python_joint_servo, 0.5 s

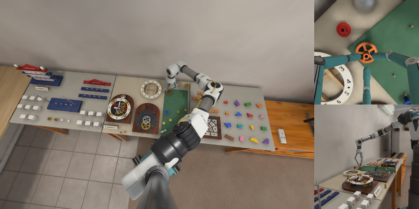R joints 28 70 -43 74 -104 73 22, 453 -540 87, 0 0 -100, -92 40 0, 28, tips 0 -20 200, 18 10 199, -17 10 200. Torso joints 508. Base. Head -39 67. Camera 20 -49 1228, 30 -24 -92, -62 -78 0
arm.servo_j([0.495, 1.222, -0.754, 1.293, -1.822, 1.271, 0.378])
arm.gripper.move(0.028)
arm.move_thumb(0.000, -0.020, 0.200)
arm.move_index(0.018, 0.010, 0.199)
arm.move_middle(-0.017, 0.010, 0.200)
torso.move(0.508)
base.move(0.000, 0.000, 0.000)
head.move(-0.674, 1.170)

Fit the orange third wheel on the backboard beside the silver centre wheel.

arm.servo_j([0.483, 1.185, -0.765, 1.248, -1.839, 1.235, 0.363])
arm.gripper.move(0.027)
arm.move_middle(-0.017, 0.011, 0.199)
